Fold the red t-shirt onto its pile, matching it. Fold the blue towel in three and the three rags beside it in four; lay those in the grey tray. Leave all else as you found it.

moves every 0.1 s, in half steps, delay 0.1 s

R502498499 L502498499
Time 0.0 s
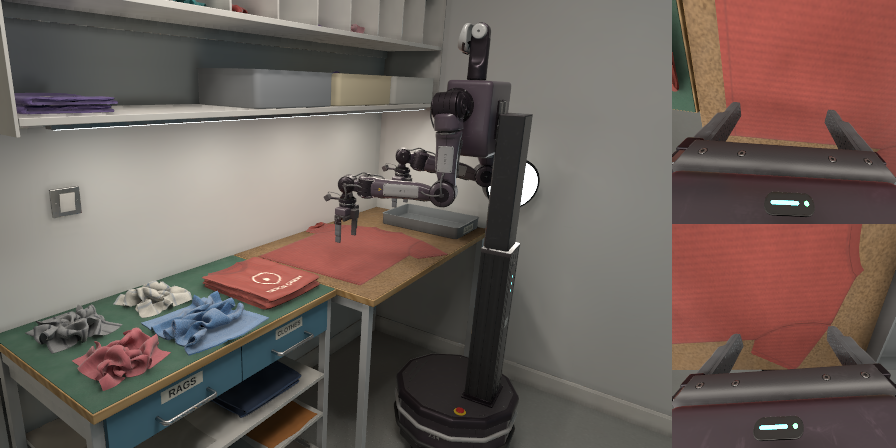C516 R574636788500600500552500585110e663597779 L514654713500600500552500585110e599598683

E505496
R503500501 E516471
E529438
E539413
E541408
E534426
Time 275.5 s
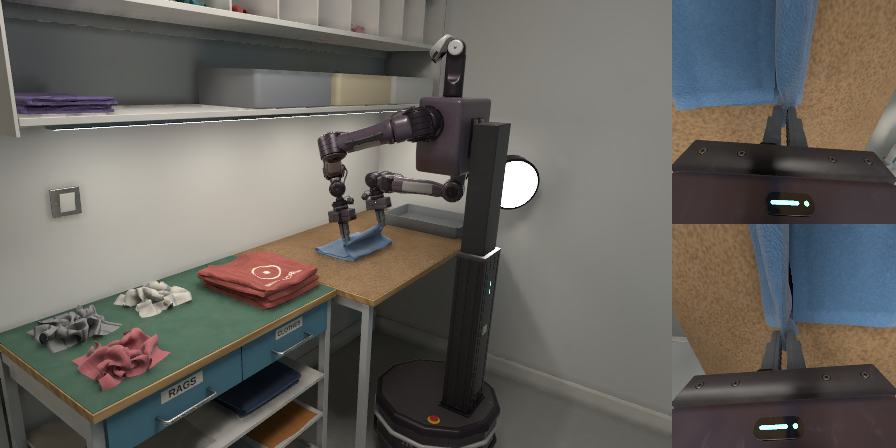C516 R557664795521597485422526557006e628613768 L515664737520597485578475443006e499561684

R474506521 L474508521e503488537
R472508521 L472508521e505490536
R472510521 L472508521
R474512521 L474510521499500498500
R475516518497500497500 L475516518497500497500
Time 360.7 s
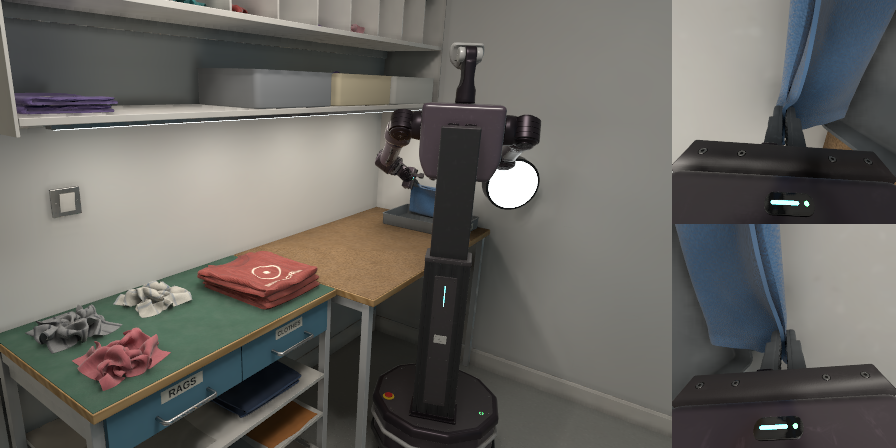C516 R660638879552548571528412539006e679577770 L613638914552548571471588462004e558588793

R486516474498500504500 L484516474496500504500
R488516476498500504500 L486514474
R488516476496500504500 L488516474496500504500
R486518476494500504500 L486518476496500504500
R488518476494502504500 L486518478496500504500
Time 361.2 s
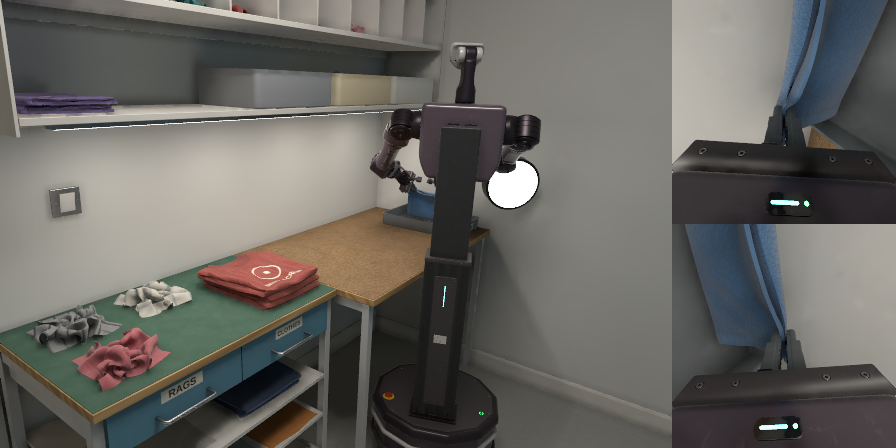C516 R656644873551552569531415542006e679579769 L609644908550552569469585458003e553592788

R488518478496502506500 L486518476494502504500
R488520478494500506500 L486518476494502504500
R488520476494500506500 L486518478494500506500
R488520476492500506500 L488520478492500506500
R490522478492500506500 L488522476490500508500
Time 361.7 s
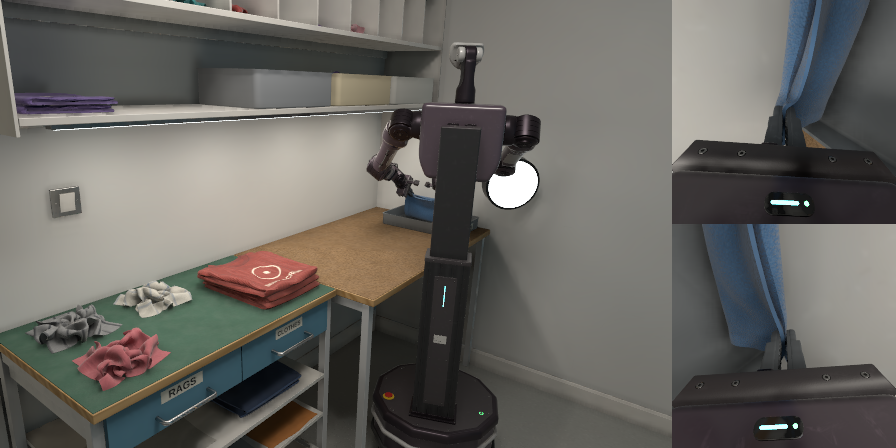C516 R652650868548558566535419547006e679583767 L605650903548558565465581453003e549594785

R488522478490500508500 L488522476490500508500
R488520478490500508500 L488520478492500508500
R488518480492500506500 L488518480492500506500
R490516482494500506500 L490516482492500506500
R494510486494500504500 L494510486494500504500
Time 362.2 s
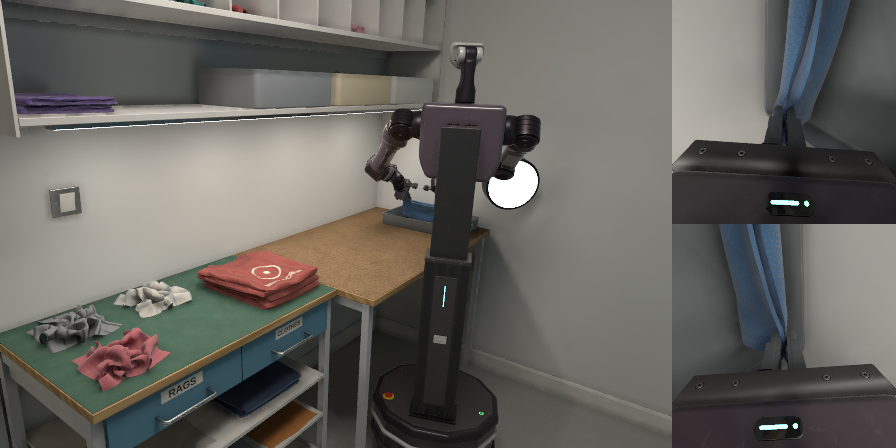C516 R648656863545566560539425553006e678586765 L602656898545566560461575447003e547595784

R498506490496500504500 L496506490
R500502494498500502500 L498502494498500502500
hold
hold
hold
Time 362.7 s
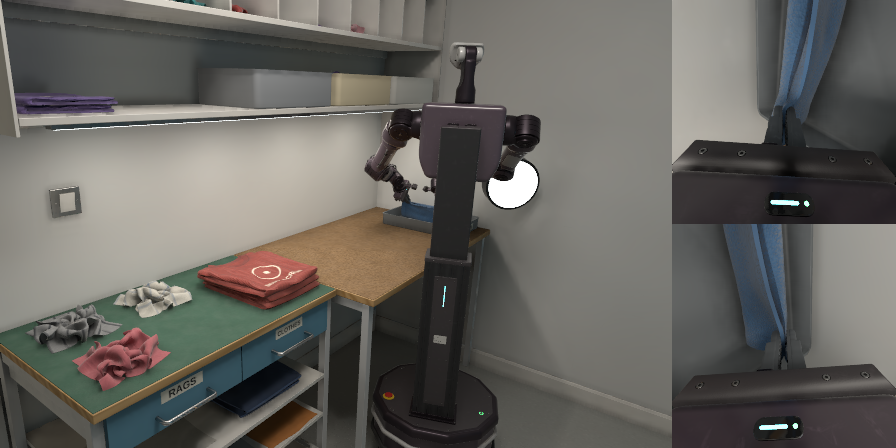C516 R648658862543568559540427555006e678587764 L601658896543568558459573445003e547595784

L502496496
hold
R502496498
hold
R502496496
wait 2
R500502494498500502500 L498500492
R498506490496500504500 L496506490498500502500
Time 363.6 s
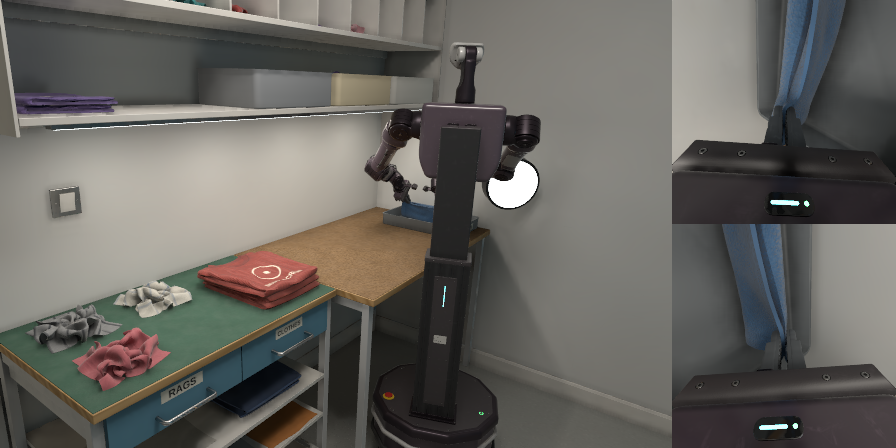C516 R648657862543568559540427555006e678587764 L601658896544568558459573445003e547595784

R494512486494500504500 L494512486494500506500
R492516484492500506500 L492514484492500506500
R490518482492500508500 L488516482492500506500
R490520478492500508500 L488520480490500508500
R488522478490500506500 L488520478490500508500
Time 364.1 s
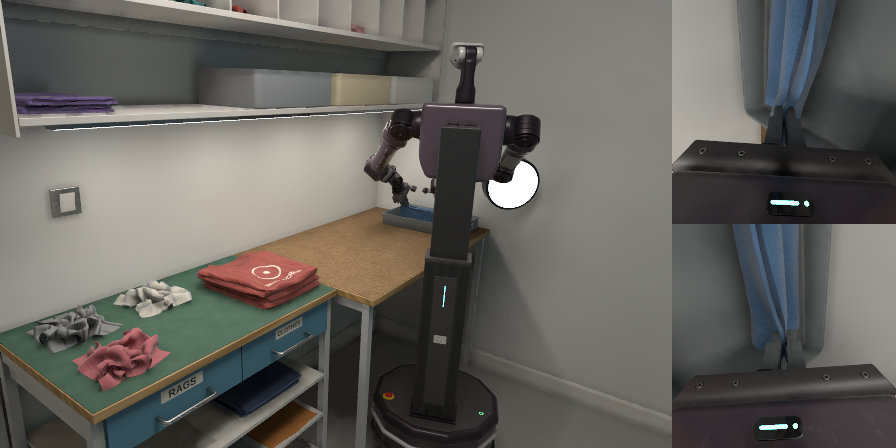C516 R645662858540574554544433560006e677589763 L598662893540574554456567441003e546595784

R488522478490500506500 L488518480490500508500
R488522478490500508500 L488522478490500508500
R490520480490500508500 L488520478490500508500
R490520480488500508500 L488520478490500508500
R488522478488500510500 L488520480490500508500
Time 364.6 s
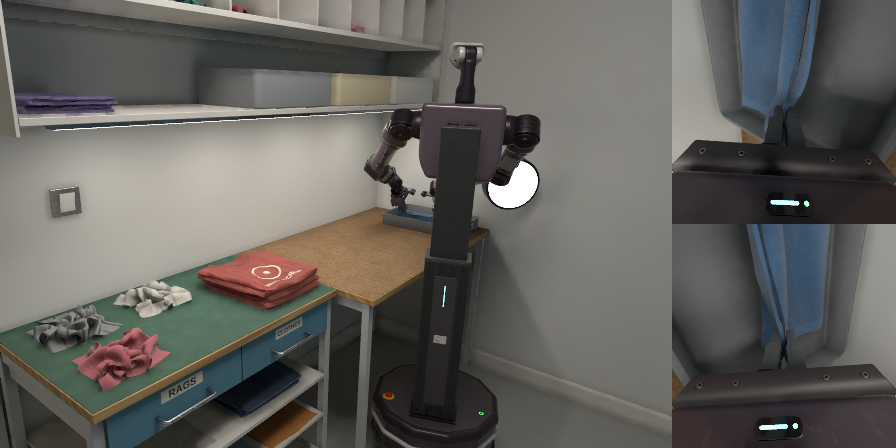C516 R642669854535581547548442566006e675591761 L595669888535581547451558435003e546594785

R488522478488500510500 L488520478488498510500
R488520478488500508500 L488520478488500510500
R488520478490500508500 L488520480488500508500
R490520478490500508500 L488520478490500508500
R490518482490502508500 L490518480492500508500
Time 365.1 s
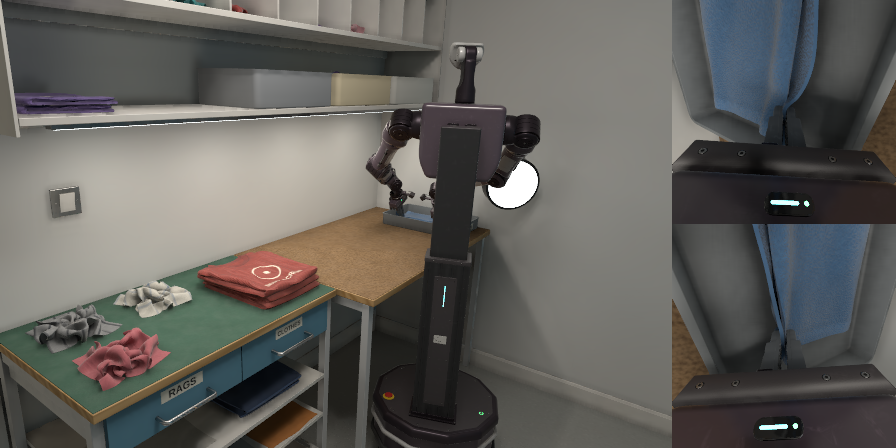C516 R638675848528588538552453571006e671593760 L591675883528588537448547429003e548593786

R492514484492500506500 L490514484492500506500
R494510486494500504500 L492508488494500504500
R498506488496500504500 L496504490496500504500
hold
R502502494 L500498494
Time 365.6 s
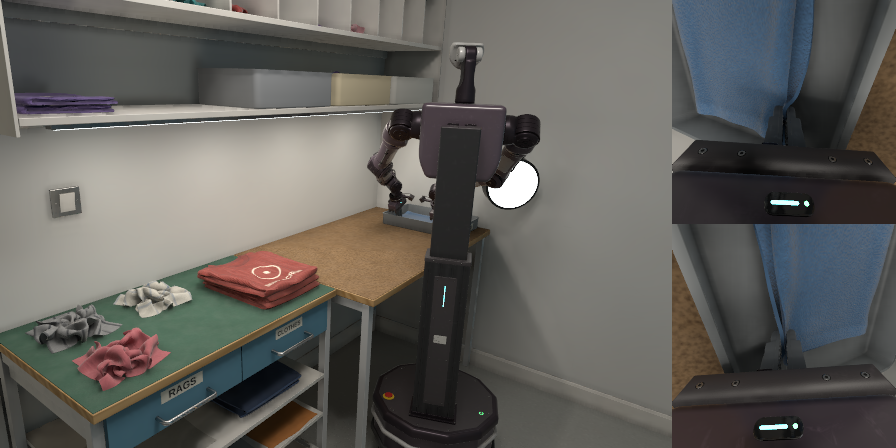C516 R636678846524591533554459573007e669593759 L589679881524591533445540427003e550592788

hold
hold
hold
hold
R500500492498500502503 L500496494498500500510
R498498490496500502513 L498494492498500502517
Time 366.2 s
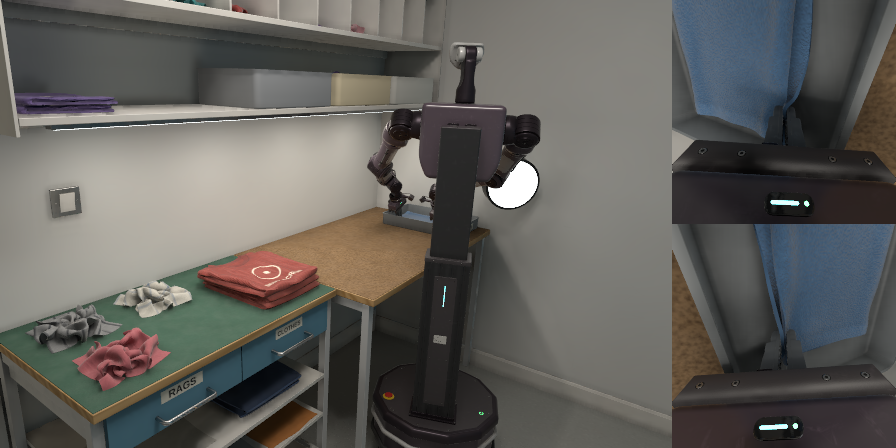C516 R636678846524591533554459573007e669593759 L589679880524592532445540427003e550592787

R498498490492500504500 L498494492496500504500
R496498488490500506523 L496494490492500506527
R496494488492500506500 L496492488492500506500
R496492488494500506500 L496492488494500506500
R500492490494500504500e494488510 L496492488494500504500
